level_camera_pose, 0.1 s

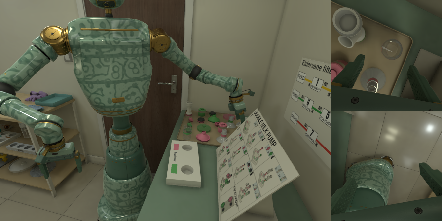R -411 502 522, 0 100 0, -96 0 -27, 110. L 413 424 823, 32 95 -6, -8 -4 -100, 76. Base. Camera 1366, 0 40 91, 100 0 0
R397626381500600500404500473110 L603606456532595494492496400076 B500500500

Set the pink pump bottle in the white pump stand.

R397626380 L606610453534594493477501403076
